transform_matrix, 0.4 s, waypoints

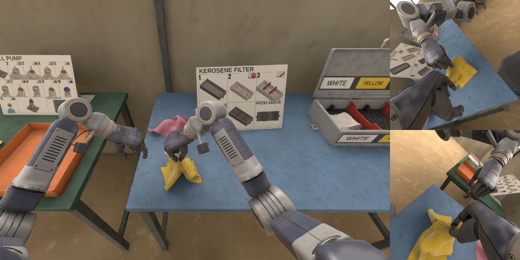R 486 65 91, 0 0 -100, 0 100 0, 0, tips 14 37 125, 17 51 125, 7 45 63, -10 43 56, -22 41 51. L 480 209 113, 0 0 -100, -14 99 0, 25, tips 15 -19 124, 15 -75 126, 6 -43 74, -10 -40 66, -21 -39 60. Base. Head 0 45. Camera 115 1 616, 70 0 -71, 0 -100 0
right matrix: -1.000 -0.002 0.003 0.486 -0.002 1.000 0.002 0.065 -0.003 0.002 -1.000 0.091; gripper: 0.000; thumb: 0.014 0.037 0.125; index: 0.017 0.051 0.125; middle: 0.007 0.045 0.063; ring: -0.010 0.043 0.056; little: -0.022 0.041 0.051
left matrix: -0.991 -0.136 -0.002 0.480 -0.136 0.991 0.004 0.209 0.002 0.004 -1.000 0.113; gripper: 0.025; thumb: 0.015 -0.019 0.124; index: 0.015 -0.075 0.126; middle: 0.006 -0.043 0.074; ring: -0.010 -0.040 0.066; little: -0.021 -0.039 0.060
base: 0.000 0.000 0.000
head: -0.002 0.786

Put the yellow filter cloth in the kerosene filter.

right matrix: -1.000 -0.001 0.003 0.486 -0.001 1.000 0.001 0.054 -0.003 0.001 -1.000 0.167; thumb: 0.018 0.064 0.113; index: 0.022 0.024 0.112; middle: 0.007 0.045 0.062; little: -0.021 0.041 0.052
left matrix: -0.991 -0.136 -0.002 0.480 -0.136 0.991 0.004 0.209 0.002 0.004 -1.000 0.112; index: 0.014 -0.074 0.125
